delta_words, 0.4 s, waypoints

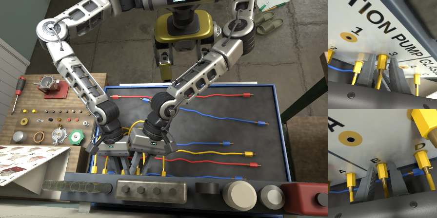R -221 685 63, 10 65 -76, -98 20 5, 25. L -148 607 59, -43 53 -73, -81 -59 5, 25. Base. Camera 748, -11 92 38, 99 12 0

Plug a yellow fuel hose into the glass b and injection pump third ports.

R left 6 up 40 away 30 cw 4 L right 26 up 35 away 29 tipaway 1 ccw 4 tipright 2 B500500500
